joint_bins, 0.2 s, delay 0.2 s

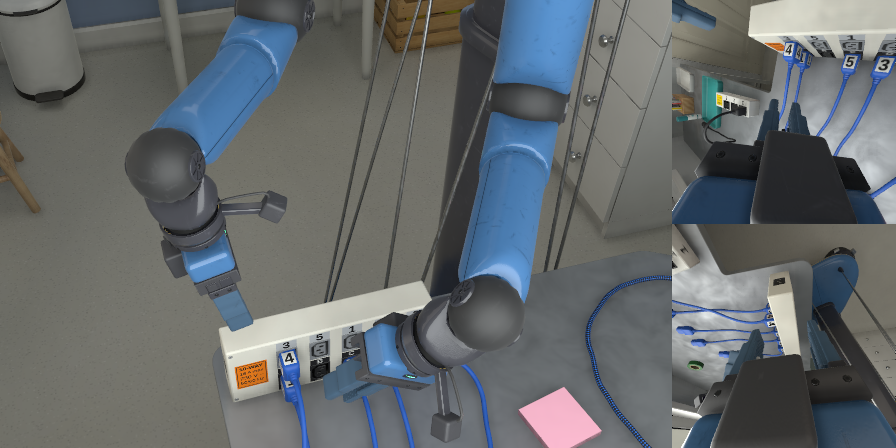R joints -40 29 68 11 -104 58, 440 136 190, -21 6 -98, -28 -96 0, 64. L joints 41 -15 105 40 -87 -153, 381 285 135, 46 -46 -76, -78 21 -59, 17. Torso joints 819. Base. Camera 687 729 938, -39 -59 -70, -83 55 0

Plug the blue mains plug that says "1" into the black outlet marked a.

128 128 128 128 128 128 173 128 128 129 128 128 129 47 128 128 128 128
